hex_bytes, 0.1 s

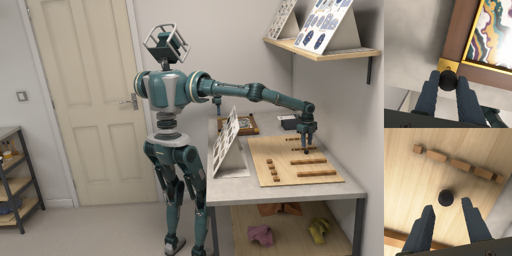R 566 700 1554, 0 100 0, 88 0 48, 37. L 138 679 2259, 0 100 0, -4 0 -100, 23. Base. Camera 770, -3 33 94, 99 11 0

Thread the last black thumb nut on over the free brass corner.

7FB7F3860800800800AAE800800800800800800E10800800800
